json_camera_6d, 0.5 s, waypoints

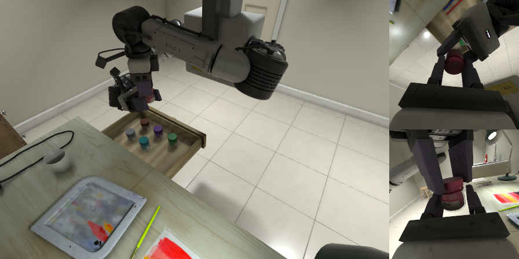R -139 -94 631, 79 15 -59, -56 57 -60, 48. L -148 -128 606, 1 72 69, -11 -69 72, 38. Base. Camera 661, 0 -72 -69
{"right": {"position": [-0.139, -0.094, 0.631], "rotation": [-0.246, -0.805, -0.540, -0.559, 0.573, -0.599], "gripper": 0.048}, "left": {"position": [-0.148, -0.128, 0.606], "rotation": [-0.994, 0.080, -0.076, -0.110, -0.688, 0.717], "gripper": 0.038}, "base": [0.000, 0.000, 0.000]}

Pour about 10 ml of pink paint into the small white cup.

{"right": {"position": [-0.139, -0.094, 0.631], "rotation": [-0.247, -0.805, -0.540, -0.559, 0.574, -0.599], "gripper": 0.029}, "left": {"position": [-0.148, -0.128, 0.606], "rotation": [-0.994, 0.080, -0.075, -0.110, -0.689, 0.717], "gripper": 0.000}, "base": [0.000, 0.000, 0.000]}
